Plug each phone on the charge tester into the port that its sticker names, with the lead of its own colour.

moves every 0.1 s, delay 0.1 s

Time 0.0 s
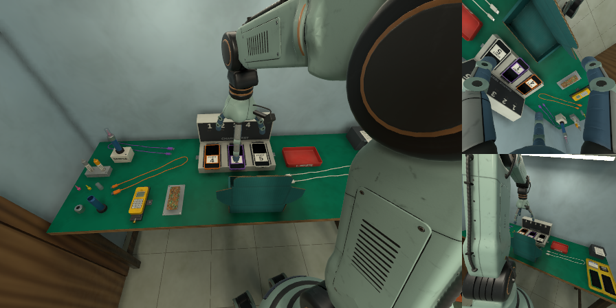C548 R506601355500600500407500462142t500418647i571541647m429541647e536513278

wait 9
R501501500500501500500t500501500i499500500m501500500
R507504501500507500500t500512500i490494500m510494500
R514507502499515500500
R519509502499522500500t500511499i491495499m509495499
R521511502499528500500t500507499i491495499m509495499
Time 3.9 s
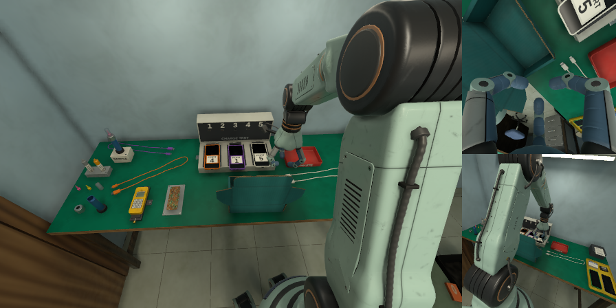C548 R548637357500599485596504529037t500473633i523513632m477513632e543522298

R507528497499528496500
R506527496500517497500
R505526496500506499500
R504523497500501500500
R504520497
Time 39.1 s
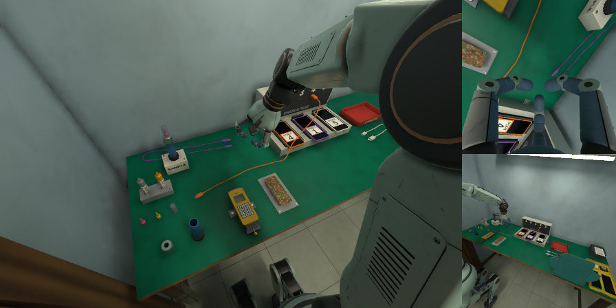C548 R510608357469595507447477582022t500481633i516509633m484510633e540514274

R451506465496476499500
R451507466495478500500
R452509467495480501500
R458514471496483502500
R467520476497487502500
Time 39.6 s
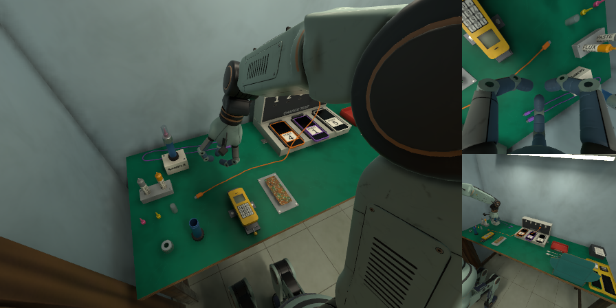C548 R484612338472595487418483554022t500481633i516509633m484510633e535516276

R478526484498491502500
R488528492498494502500
R495525497499497501500
R499519500
R500510500
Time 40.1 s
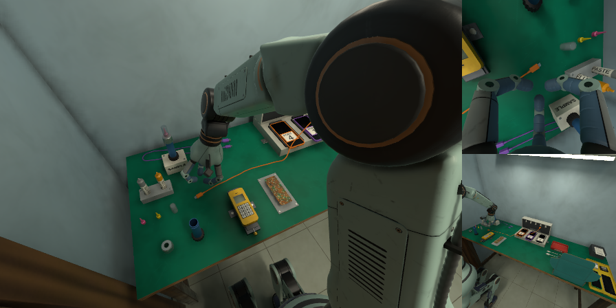C548 R475626332472594481412483543022t500481633i516509633m484510633e530519282

hold
hold
hold
R501508496500499500500
R502517492
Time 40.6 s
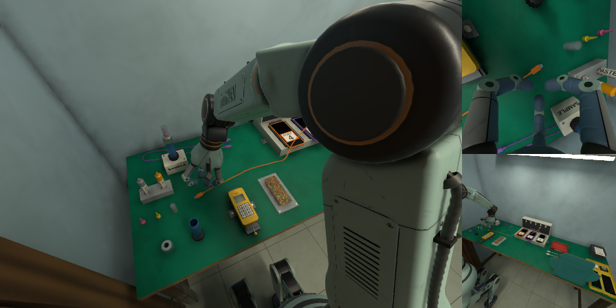C548 R475628331472594481411482543022t500481633i516509633m484510633e529520283

R502523492
R502523494
R501520497
R500514499
R500507499
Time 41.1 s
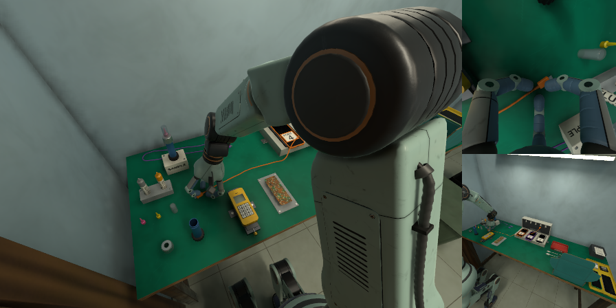C548 R476639329472594481411482543022t500481633i516509633m484510633e527522286

hold
R500501500m500499500
hold
Rt500504500i496497500m504497500
hold
Rt500504500i496497500m504497500
Rt500504501i495498500m504497501
